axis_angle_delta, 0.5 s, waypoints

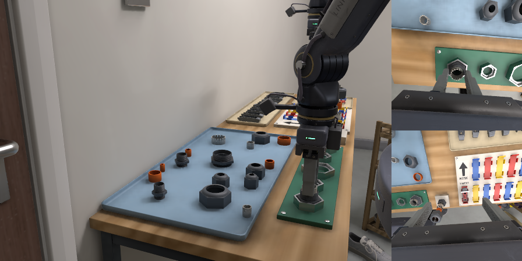R 372 -403 1056, 1 0 -100, 0 -100 0, 110. L 301 150 875, 0 0 -100, 0 -100 0, 35. Base. Camera 240 806 1164, 39 -88 -28, -91 -41 -1

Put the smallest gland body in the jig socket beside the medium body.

right position: 0.0 0.0 0.0
left position: 4.7 1.2 2.8; rotation: 0.06 -0.14 0.99 2.8
base: 0.0 0.0 0.0
